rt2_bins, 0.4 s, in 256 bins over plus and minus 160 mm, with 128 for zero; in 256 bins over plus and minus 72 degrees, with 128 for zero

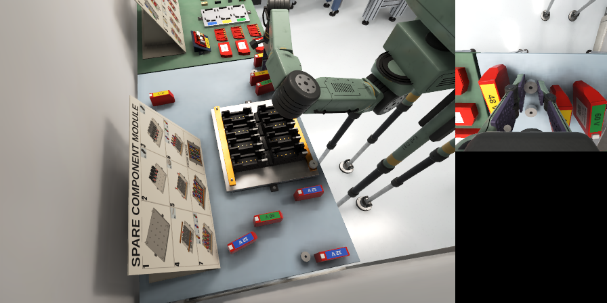R 503 -300 881, -1 0 -100, 0 100 0, 22. Base. Camera 805 451 1596, -8 -48 -87, -98 19 -2

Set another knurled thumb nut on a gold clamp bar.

0 128 128 135 128 128 128 224 128 128 128
